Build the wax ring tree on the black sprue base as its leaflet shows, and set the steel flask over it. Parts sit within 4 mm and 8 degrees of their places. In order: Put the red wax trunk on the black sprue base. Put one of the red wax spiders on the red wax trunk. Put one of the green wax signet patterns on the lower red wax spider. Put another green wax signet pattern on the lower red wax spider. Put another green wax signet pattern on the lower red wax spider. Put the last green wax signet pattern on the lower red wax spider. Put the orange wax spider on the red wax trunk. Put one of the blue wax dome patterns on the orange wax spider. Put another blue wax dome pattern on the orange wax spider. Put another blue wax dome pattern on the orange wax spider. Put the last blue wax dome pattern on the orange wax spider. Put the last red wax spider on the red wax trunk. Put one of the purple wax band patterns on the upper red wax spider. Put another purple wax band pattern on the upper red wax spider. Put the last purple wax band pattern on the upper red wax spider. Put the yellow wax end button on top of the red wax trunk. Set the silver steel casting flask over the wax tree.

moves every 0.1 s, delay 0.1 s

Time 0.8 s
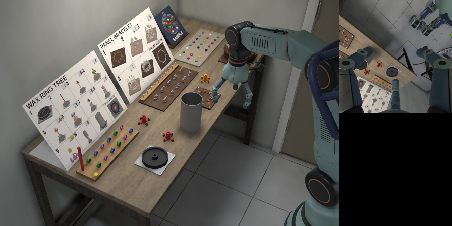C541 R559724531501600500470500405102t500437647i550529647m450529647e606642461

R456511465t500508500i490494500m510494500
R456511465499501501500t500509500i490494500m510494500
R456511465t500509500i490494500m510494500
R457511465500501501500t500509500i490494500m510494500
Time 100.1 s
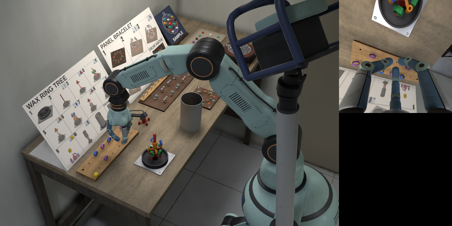C541 R462772532502600494442497419015t500484646i514508646m486508647e531669512

R463509491502453503500
R464509491502455502500
R467508492502458502500
R474506493502467502500
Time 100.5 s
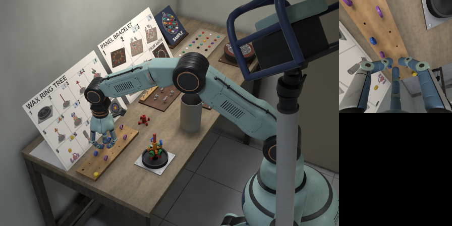C541 R443777528501600498517498401015t500484646i514508646m486508647e521682510

R483504496501478501500
R491502498501489501500
hold
hold
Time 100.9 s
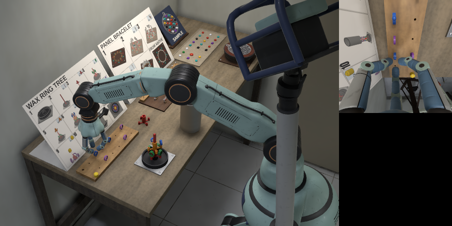C541 R435778526500600500551500414015t500484646i514508646m486508647e516690509

R501500500500500500500
hold
R500502500499500500500
R500508501498500501500
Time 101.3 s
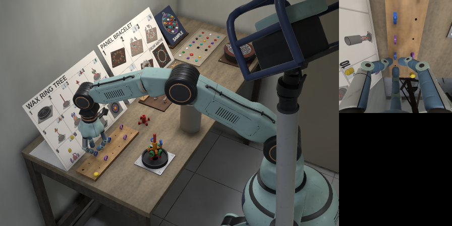C541 R435778526500600500551500414015t500484646i514508646m486508647e516690509

R501515502497499502500
R500518502
R500516501499500501500t500505500i496498500m504497500
R500510500
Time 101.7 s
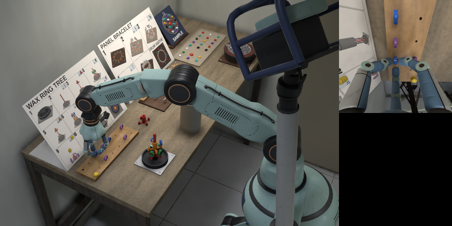C541 R435785526498600497552498415015t500485646i514508646m486508647e515691510

R500503499t500505500i496498500m504497500
Rt500505500i496497500m505497500
R499500499t500505500i496498500
Rt500505500i495497500m501500500
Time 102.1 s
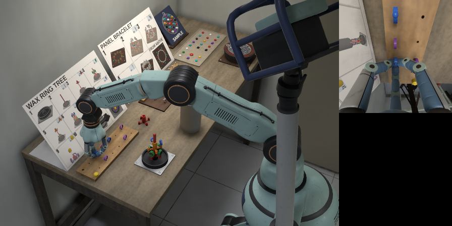C541 R435786526498600497552498414003t500491647i509505647m491505647e515692510

Rt500501499i498499499m503498498
R500500499
hold
Rm502498499
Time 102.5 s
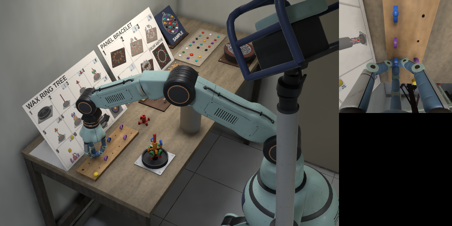C541 R435786526498600497552498414002t500492647i508504647m492505647e515692510

hold
hold
R500494500
R500488500
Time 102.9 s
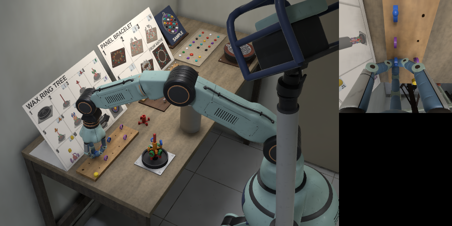C541 R435786526498600497552498414002t500491647i508504647m492505647e515692510

R502479499
R507473499500501500500
R521475497500504500500
R536479494500507500500
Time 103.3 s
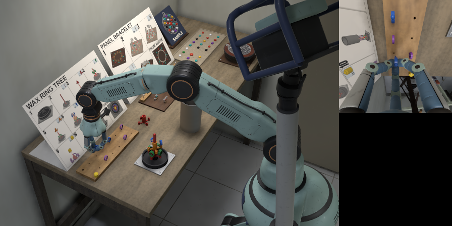C541 R437777525498600497551499414002t500491647i508504647m492505647e517687509

R548480492500509499500
R554479492500510499500
R555479492500511499500
R556481493499511499500
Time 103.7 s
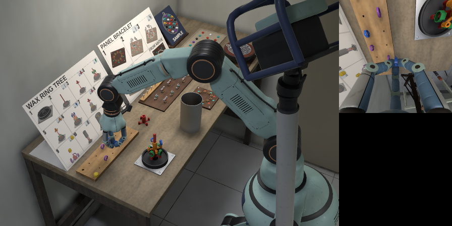C541 R458768522497600498538499408002t500491647i508504647m492505647e532667507

R555491498499511499500
R552501503500510499500
R540507506500508498500
R526508506500505498500
